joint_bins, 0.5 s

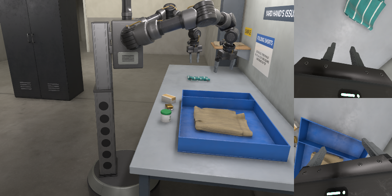R joints 112 24 -119 78 -62 33 -140, 619 -197 1044, -1 25 -97, 95 31 7, 110. L joints 116 24 -125 95 -65 16 67, 575 245 1008, 7 5 -100, 100 -2 7, 45. Torso joints 751. Base. Camera 0 -1540 1359, 11 94 -34, 99 -11 0

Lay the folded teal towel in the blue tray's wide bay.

128 128 128 128 128 128 128 255 114 166 127 116 133 114 59 104 128 128 128 128
